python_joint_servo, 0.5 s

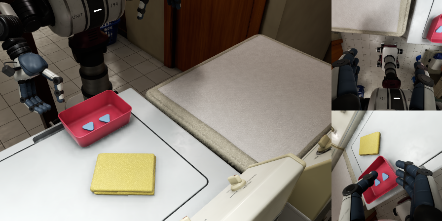R joints 152 81 47 127 80 67 -3, 510 -370 1187, 66 6 -75, -47 -75 -47, 41, tips 0 -30 145, 23 29 146, 0 29 146, -23 29 146. L joints 135 23 81 86 129 101 -26, 453 80 1320, 0 0 -100, 0 -100 0, 126, tips 0 76 145, 23 -74 147, 0 -74 147, -23 -74 147. Torso joints 267. Camera 1205 -544 1738, -55 49 -67, 66 75 1
right.servo_j([2.647, 1.419, 0.821, 2.211, 1.397, 1.165, -0.048])
right.gripper.move(0.041)
right.move_thumb(0.000, -0.030, 0.145)
right.move_index(0.023, 0.029, 0.146)
right.move_middle(0.000, 0.029, 0.146)
right.move_ring(-0.023, 0.029, 0.146)
left.servo_j([2.348, 0.394, 1.418, 1.497, 2.256, 1.768, -0.453])
left.gripper.move(0.126)
left.move_thumb(0.000, 0.076, 0.145)
left.move_index(0.023, -0.074, 0.147)
left.move_middle(0.000, -0.074, 0.147)
left.move_ring(-0.023, -0.074, 0.147)
torso.move(0.267)

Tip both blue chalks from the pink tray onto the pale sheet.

right.servo_j([2.617, 1.562, 0.765, 2.342, 1.140, 1.069, -0.460])
right.gripper.move(0.042)
right.move_thumb(0.000, -0.031, 0.145)
